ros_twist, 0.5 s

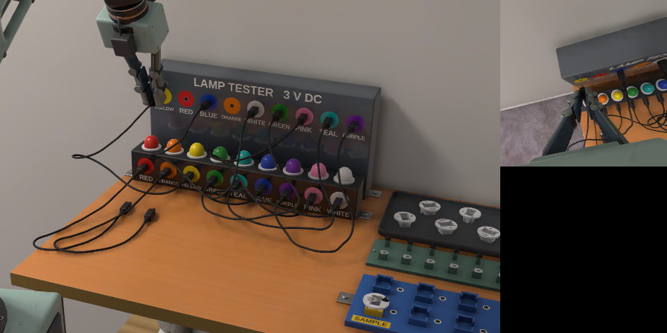R 779 -48 156, 41 -10 -90, -24 -97 0, 11. Camera -472 -319 610, 90 7 -42, 9 -100 2

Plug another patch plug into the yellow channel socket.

twist: {linear: {x: 0.045, y: -0.015, z: 0.000}, angular: {x: 0.00, y: 0.02, z: -0.02}}
gripper: {position: 0.000}
